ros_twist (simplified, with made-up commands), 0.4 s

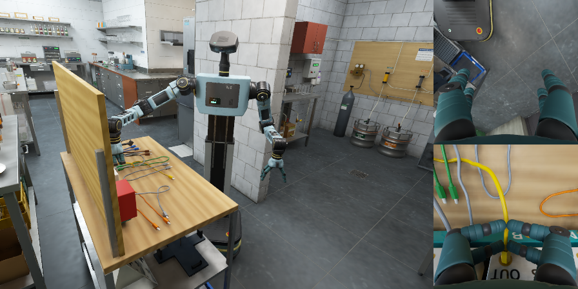R 482 -494 950, 1 -1 -100, 75 67 0, 0, tips 19 -7 109, 19 9 109, -19 8 108, -19 -9 109. L 269 342 834, 0 0 -100, 0 100 0, 112, tips 19 66 131, 19 -66 131, -19 -66 131, -19 66 131. Base. Camera 1498 46 1540, -92 -4 -39, -6 100 5

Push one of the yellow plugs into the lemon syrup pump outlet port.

right_twist: {linear: {x: -0.014, y: 0.017, z: -0.006}, angular: {x: 0.00, y: 0.00, z: 0.00}}
right_gripper: {position: 0.000}
right_thumb: {thumb_x: 0.000, thumb_y: 0.000, thumb_z: 0.000}
right_index: {index_x: 0.000, index_y: 0.000, index_z: 0.000}
right_middle: {middle_x: 0.000, middle_y: 0.000, middle_z: 0.000}
right_ring: {ring_x: 0.000, ring_y: 0.000, ring_z: 0.000}
left_twist: {linear: {x: 0.002, y: -0.002, z: 0.000}, angular: {x: 0.00, y: -0.01, z: 0.00}}
left_gripper: {position: 0.112}
left_thumb: {thumb_x: 0.000, thumb_y: 0.000, thumb_z: 0.000}
left_index: {index_x: 0.000, index_y: 0.000, index_z: 0.000}
left_middle: {middle_x: 0.000, middle_y: 0.000, middle_z: 0.000}
left_ring: {ring_x: 0.000, ring_y: 0.000, ring_z: 0.000}
cmd_vel: {linear: {x: 0.001, y: -0.001}, angular: {z: 0.000}}
